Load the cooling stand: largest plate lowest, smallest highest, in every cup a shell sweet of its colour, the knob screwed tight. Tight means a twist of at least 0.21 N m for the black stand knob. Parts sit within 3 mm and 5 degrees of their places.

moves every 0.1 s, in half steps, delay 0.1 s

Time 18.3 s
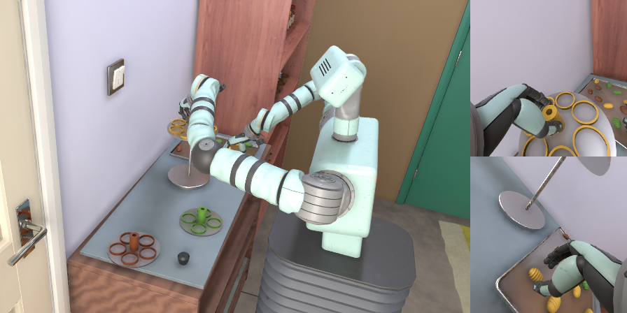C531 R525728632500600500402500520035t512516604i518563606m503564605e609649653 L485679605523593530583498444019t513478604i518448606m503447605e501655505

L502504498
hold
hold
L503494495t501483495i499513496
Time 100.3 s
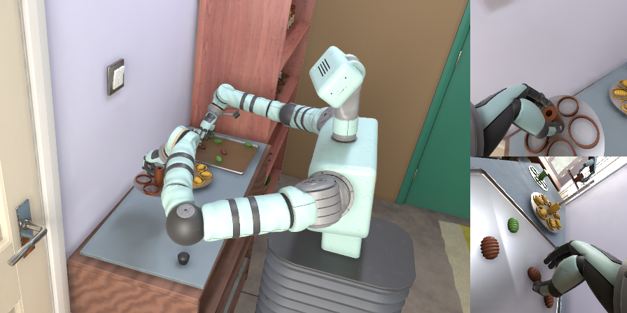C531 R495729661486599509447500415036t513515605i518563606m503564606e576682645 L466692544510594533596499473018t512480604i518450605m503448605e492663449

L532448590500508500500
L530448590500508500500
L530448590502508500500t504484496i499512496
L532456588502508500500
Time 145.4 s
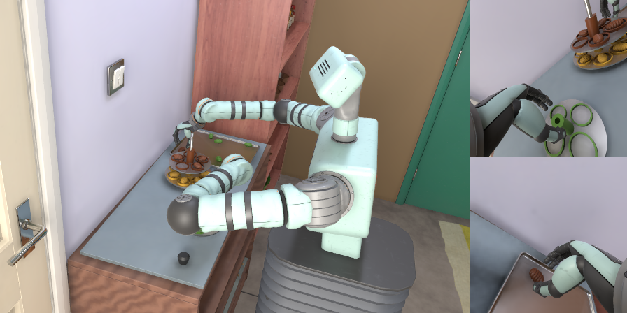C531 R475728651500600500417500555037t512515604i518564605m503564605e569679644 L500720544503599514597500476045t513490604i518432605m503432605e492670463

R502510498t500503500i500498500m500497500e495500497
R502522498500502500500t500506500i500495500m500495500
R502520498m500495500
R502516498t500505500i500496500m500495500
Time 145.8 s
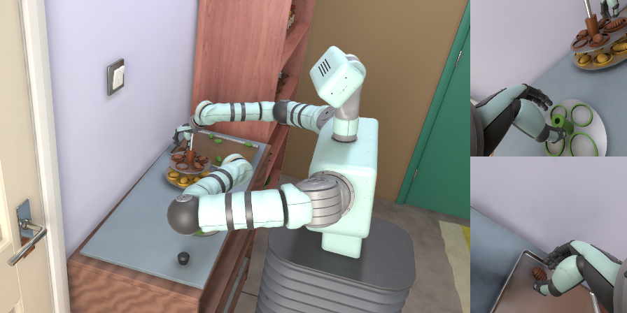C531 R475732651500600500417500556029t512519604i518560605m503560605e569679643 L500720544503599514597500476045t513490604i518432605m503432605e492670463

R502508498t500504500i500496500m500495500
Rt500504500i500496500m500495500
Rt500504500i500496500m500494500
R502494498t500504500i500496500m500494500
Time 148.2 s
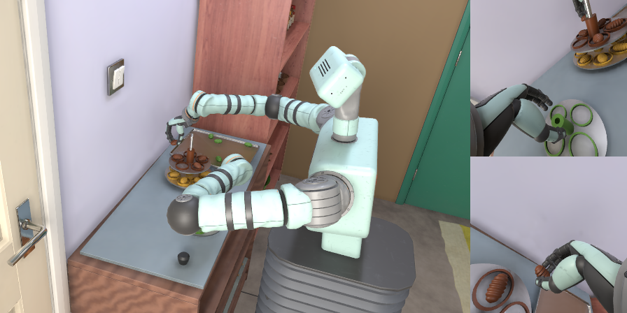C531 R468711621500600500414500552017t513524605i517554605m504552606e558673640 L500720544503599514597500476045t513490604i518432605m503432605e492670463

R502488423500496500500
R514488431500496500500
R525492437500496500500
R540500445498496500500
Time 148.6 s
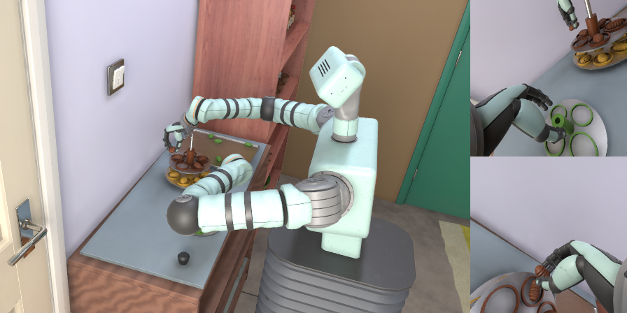C531 R469709605500600501413500549017t513524605i517554605m504552606e552674635 L500720543503599514597500476045t513490604i518432605m503432605e492670463

R550508454500496498500
R541522467500498498500
R527530480
R515526490
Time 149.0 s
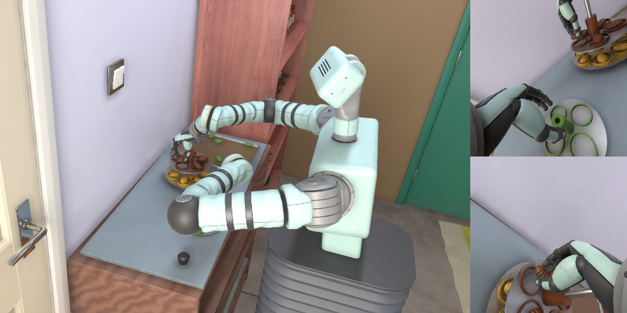C531 R478712596500600500412500547017t513524605i517554605m504552606e554676635 L500720543503599514597500476045t513490604i518432605m503432605e492670463

R506516497
R502506500
hold
hold
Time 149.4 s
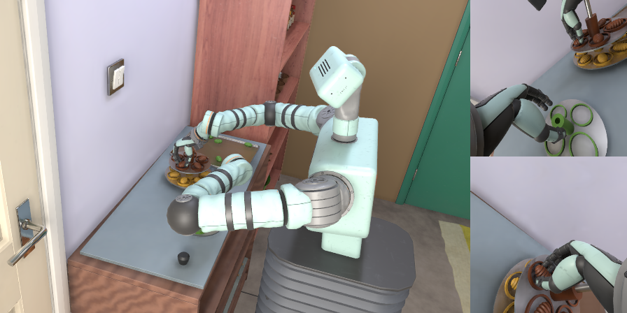C531 R479716595500600500412501547017t513524605i517554605m504552606e555678635 L500720543503599514597500476045t513490604i518432605m503432605e492670463

hold
Rt500504499i500498499m500498499
Rt501500500i500499500m500499500
Rt500499500i500501500m500501500
Rt500498500i500502500m500502500
Ri500503500m500503500
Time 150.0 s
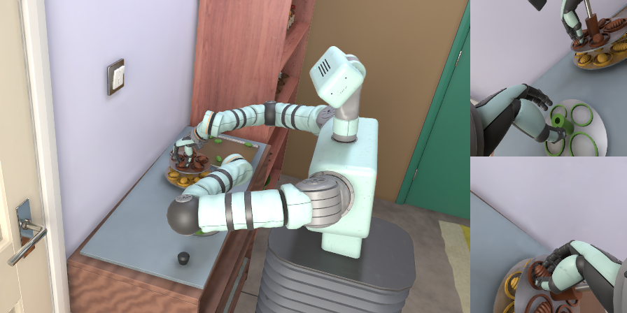C531 R479716595500600500412501547019t513522605i517554605m504553606e555678635 L500720543503599514597500476045t513490604i518432605m503432605e492670463

Ri500502500m500502500
Ri500501500
Ri500499500
R502494498
R502490498
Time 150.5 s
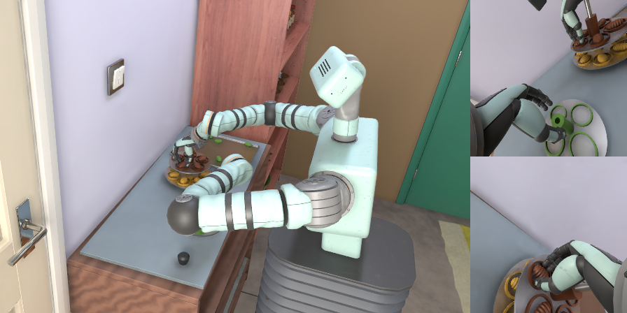C531 R479716595500600500412501547022t513522605i517556605m504555606e555678635 L500720543503599514597500476045t513490604i518432605m503432605e492670463

R502482498m500502500
R502474498i500501500
R502470498t500501500
R502470498
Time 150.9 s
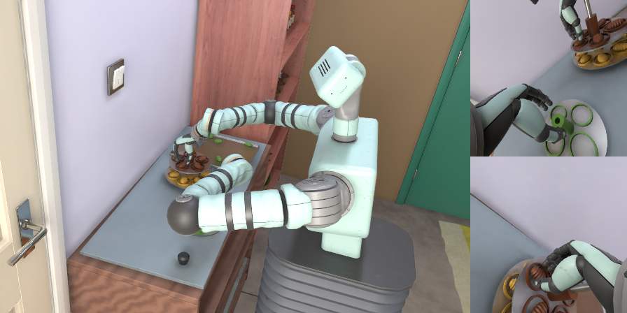C531 R479713595500600500412501547022t513521605i517556605m503557606e554677635 L500720543503599514597500476045t513490604i518432605m503432605e492670463

R502478500
R502488500
hold
hold
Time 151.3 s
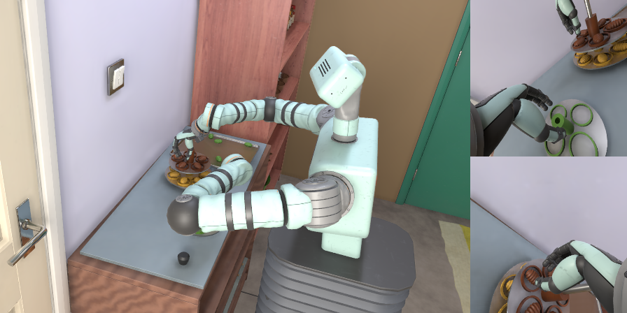C531 R479709595500600500412501547022t513522605i517557605m503557606e554674636 L500720543503599514597500476045t513490604i518432605m503432605e492670463

R520496485502508500500t500497500i500503500m500502499
R540496472502516500500t500493500i500507500m500506499
R558496467500524500500m500506500
R569498475500530500500
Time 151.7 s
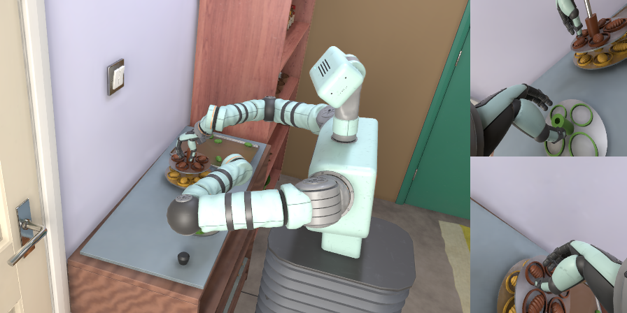C531 R484709591500600500416500554030t513518605i517561605m503560605e553673635 L500720543503599514597500476045t513490604i518432605m503432605e492670463

R573498503500534500500
R574500535500534498500
R570502562502536498500
R563504577502536498500
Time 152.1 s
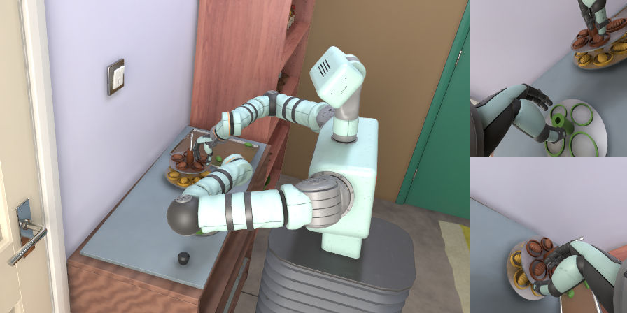C531 R500709595500600500432500573035t513516605i517564605m503563605e559667641 L500720543503599514597500476045t513490604i518432605m503432605e492670463

R554506585500536498500
R550510589500536498500
R547510592502536498500
R547510592502536500500e569488526
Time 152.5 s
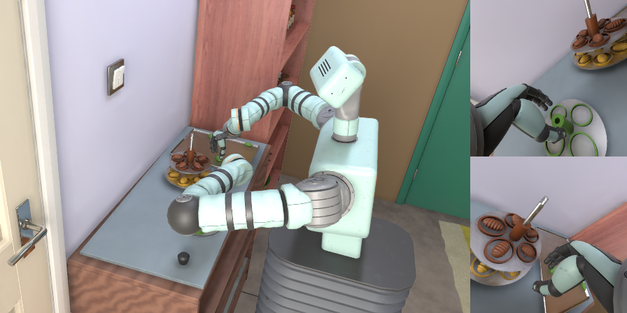C531 R511712614500600499454501589035t513515605i517564605m503563605e574661649 L500720543503599514597500476045t513490604i518432605m503432605e492670463

R546510590502536500500e564484520
R544510590502536500500e561478517
R544508590500536500500e561478513
R544508590500534500500
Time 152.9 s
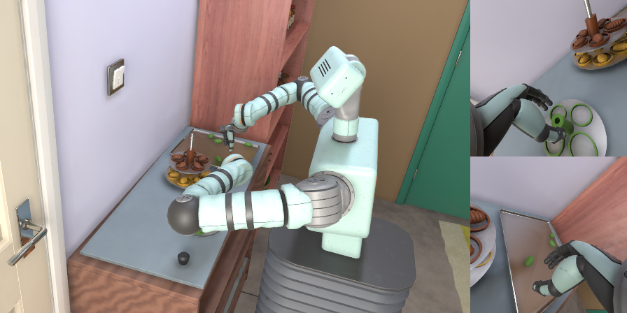C531 R520714632500600500477500597035t513515605i517564605m503563605e585657653 L500720544503599514597500476045t513490604i518432605m503432605e492670463

R544508590502534500500
R544508588502536500500
R544510588502536500500
R544510588502534500500
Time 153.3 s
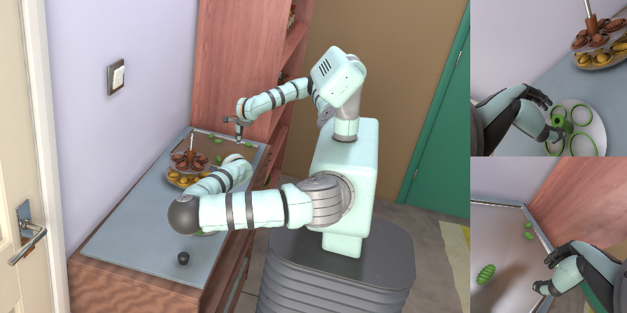C531 R530717652500600500503500600035t513515605i517564605m503563605e596652654 L500720544503599514597500476045t513490604i518432605m503432605e492670463

R544516586500532500500
R541524579500532500500
R531530558502524500500
R519534533502514500500
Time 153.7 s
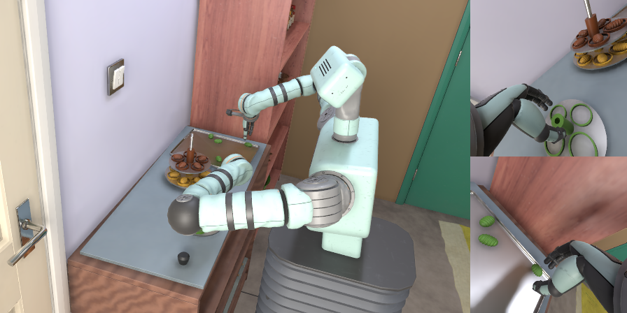C531 R539722671500600499528501596035t513515605i517564605m503563605e602649654 L500720544503599514597500476045t513490604i518432605m503432605e492670463

R510526515502506500500
R503514504
R502506498
hold
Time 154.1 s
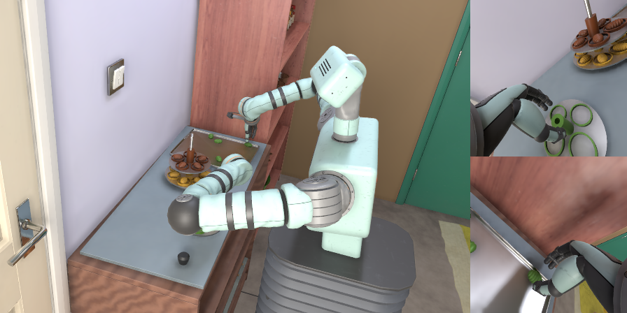C531 R542728677500600500535500594035t513515605i517564605m503563605e602652654 L500720544503599514597500476045t513490604i518432605m503432605e492670463

hold
hold
L501510496t500495500i500505500m500504500
L501524496
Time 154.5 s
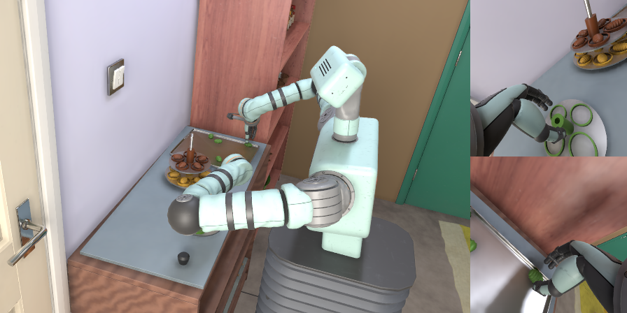C531 R542728676500600500534500594035t513515605i517564605m503563605e602653654 L500720544503599514597500476045t513490604i518432605m503432605e492670463

L500530498t500495500i500505500m500504500
L502530498t500496500i500505500m500504501
L502524498t500496500i500505500m500504501
L502516498t500496500i500505500m500505500
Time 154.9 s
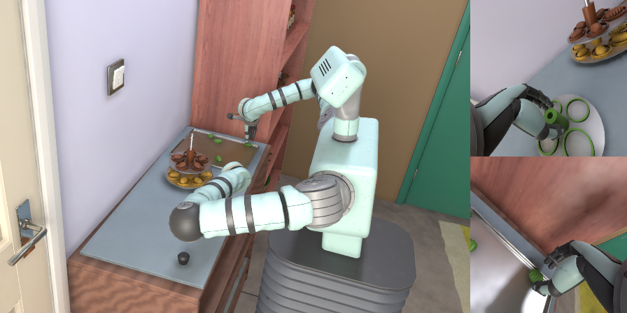C531 R542728676500600500534500594035t513515605i517564605m503563605e602653654 L500727543503599514597500476033t513484605i518438605m503437605e493675463

Lt500496500i500506500m500506500
Lt500496500i500506500m500506500
Lt500496500i500506500m500505500
Lt500495500i500506500m500506500
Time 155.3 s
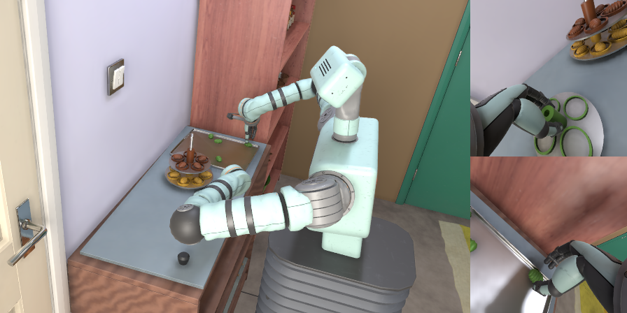C531 R542728676500600500534500594035t513515605i517564605m503563605e602653654 L500729543503599514597500476023t513480605i518445606m503444606e494677463

Lt499500500i500501500m500506500
Lt500495499i500504499m500501499
Lt501488497i500507497m500502498
Lt501483495i499510496m500503497
L502496498t501487497i499507498
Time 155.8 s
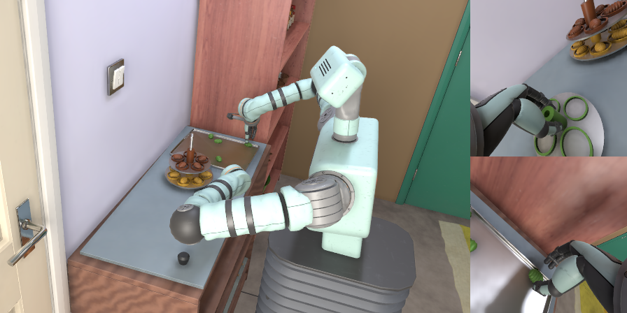C531 R542728676500600500534500594035t513515605i517564605m503563605e602653654 L500729543503599514597500476020t513479605i518448605m503446605e494677463

L502490498t501487497i499508498m500505499
L502480498
L502472498i500509497
L502466498t501487497m501505498
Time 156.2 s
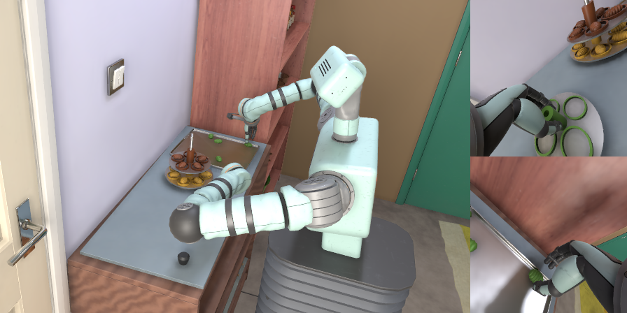C531 R542728676500600500534500594035t513515605i517564605m503563605e602653654 L500727543503599514597500476019t513478605i518447606m503446606e493676463

L502464498t501485496i500510497m501506498
L502474498t501483495m501506497
Li499511497
hold
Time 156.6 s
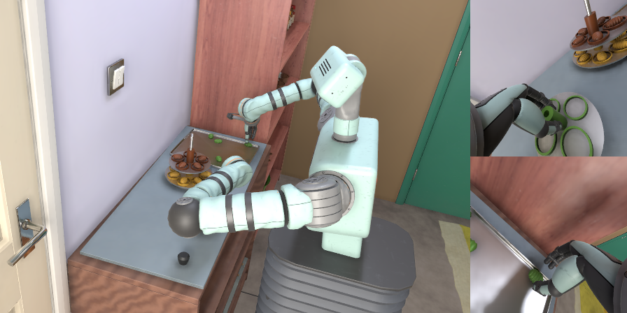C531 R542728676500600500534500594035t513515605i517564605m503563605e602653654 L500721543503599514597500476018t513478605i519448606m504446605e492672463

hold
L500484500
L499470504498502500500
L498452512498506500500
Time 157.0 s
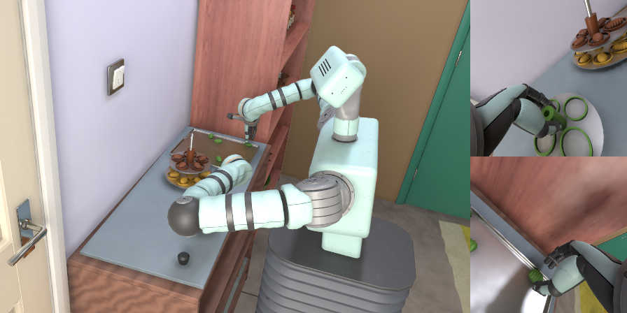C531 R542728676500600500534500594035t513515605i517564605m503563605e602653654 L500720544503599514597500476018t513478605i518448606m504446605e492671463

L497438519500510500500
L496426525500512500500
L493418533500512500500
L491416544500514502500
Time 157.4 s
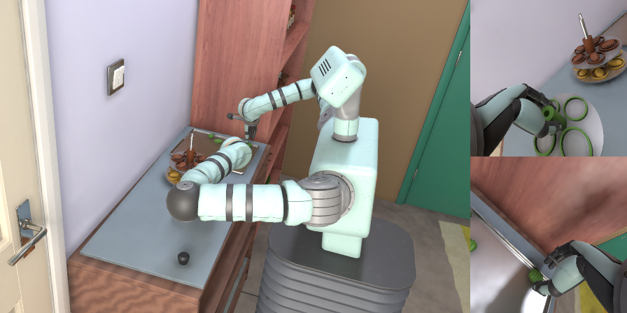C531 R542728676500600500534500594035t513515605i517564605m503563605e602653654 L499706549504599512595500469018t513478605i518448606m504446605e491663466

L488420554500514502500
L485426563500514500500
L482428570500516500500
L483432575500516502500t502483495i499511496m500506498
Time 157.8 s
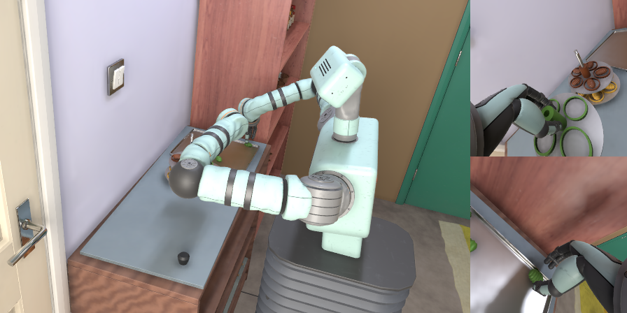C531 R542728676500600500534500594035t513515605i517564605m503563605e602653654 L495688564506599511590500457018t513478605i518448606m504446605e491651478

L482436578500514502500
L482446580500514502500
L480458580500514502500
L480474580502514502500
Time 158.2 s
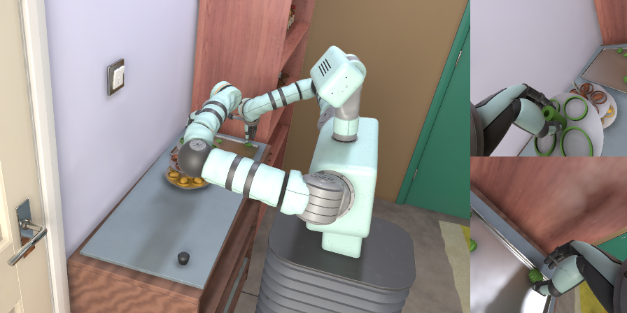C531 R542728676500600500534500594035t513515605i517564605m503563605e602652654 L491678580506599509586499449018t513478605i518448606m504447605e494647489

L480488580502514502500
L480498578502512502500
L481502574502510502500
L487510557501508504500
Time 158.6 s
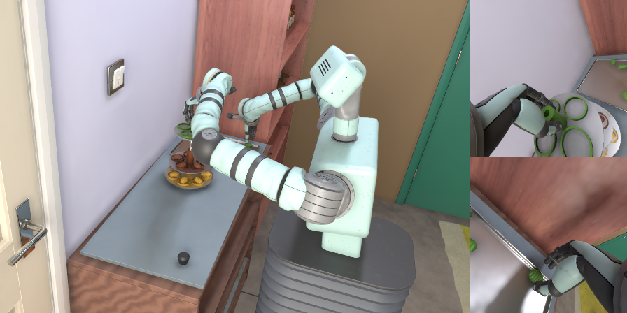C531 R542728676500600500534500594035t513515605i517564605m503563605e602652654 L487676598507599508580499440018t513478605i518448606m504447605e501647504

L491514536501506504500
L494514515502504502500
L498512502
L502506498
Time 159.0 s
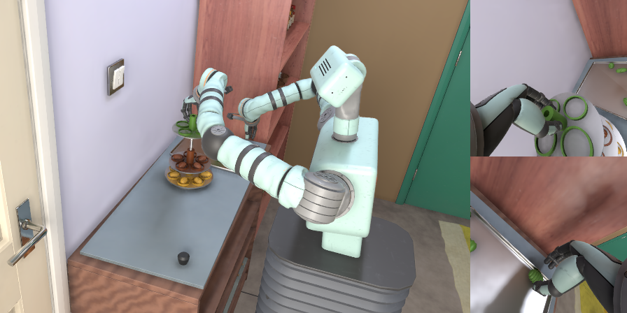C531 R542728677500600500534500594035t513515605i517564605m503563605e602652654 L485679606507599508578500437018t513478605i518448606m504447605e507649513

hold
hold
hold
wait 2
L501494494
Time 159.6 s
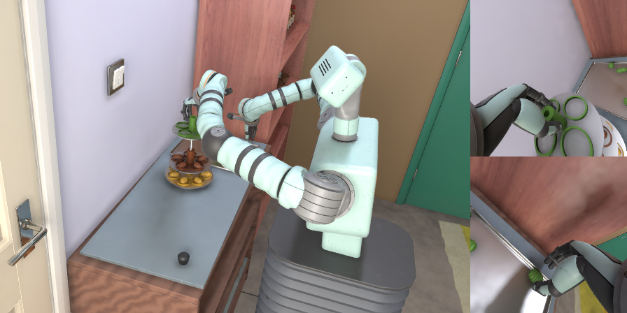C531 R542728677500600500534500594035t513515605i517564605m503563605e602652654 L485680606506599508578500437018t513478605i518448606m504447605e507649513

hold
hold
hold
L504500497
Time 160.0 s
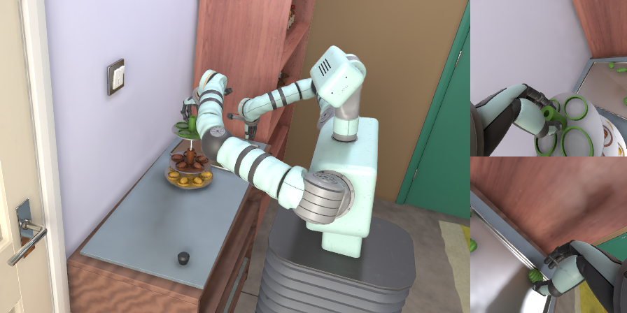C531 R542728676500600500534500594035t513515605i517564605m503563605e602652654 L485680605506599508578500437018t513478605i518448606m504447605e507649513

L504504499
L504508499
L504512497
L503516495
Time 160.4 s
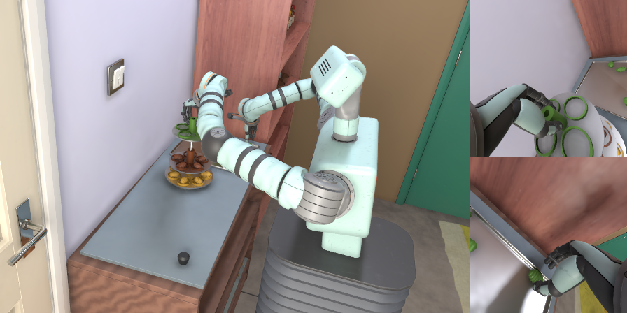C531 R542728677500600500534500594035t513515605i517564605m503563605e602652654 L485683606506599508578500437018t513478605i518448606m504447605e507651513

L501518496
L501522496
L501526496
L501532496
